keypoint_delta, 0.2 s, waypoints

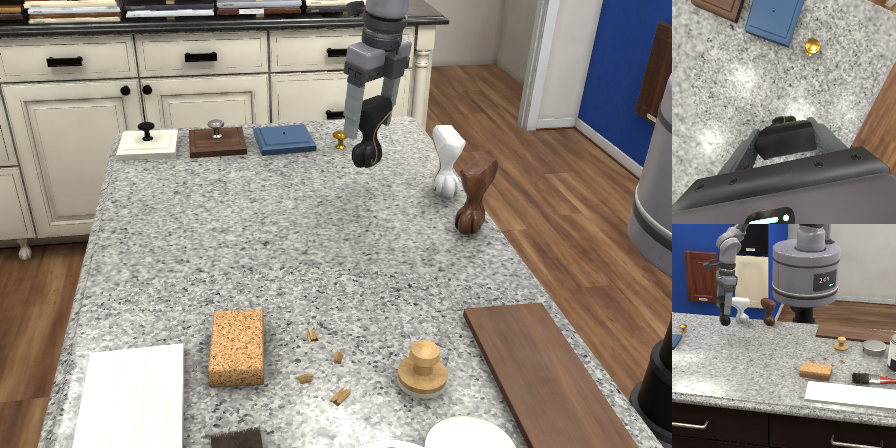R 63 440 1076, -10 99 9, 68 0 73, 77. Camera 563, 1 51 86, 100 -2 0

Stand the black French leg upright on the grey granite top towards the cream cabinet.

R526500538499500512504500494
